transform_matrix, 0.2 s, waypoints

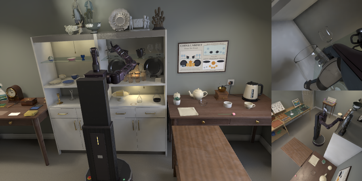R 610 24 1489, 30 91 -27, 95 -31 1, 53, tips 13 7 105, 17 74 105, 3 72 105, -11 65 102, -23 68 92. Base. Camera -1559 -570 1790, 93 13 -35, 11 -99 -6
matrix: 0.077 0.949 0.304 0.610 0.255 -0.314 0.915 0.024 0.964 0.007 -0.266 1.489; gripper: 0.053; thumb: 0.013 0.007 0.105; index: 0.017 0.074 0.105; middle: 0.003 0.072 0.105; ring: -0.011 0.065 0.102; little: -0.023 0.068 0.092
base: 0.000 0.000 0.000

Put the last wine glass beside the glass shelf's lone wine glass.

matrix: 0.075 0.946 0.314 0.673 0.259 -0.323 0.910 0.049 0.963 0.013 -0.269 1.487; gripper: 0.039; thumb: 0.015 0.041 0.098; index: 0.017 0.052 0.103; middle: 0.003 0.060 0.103; ring: -0.010 0.063 0.102
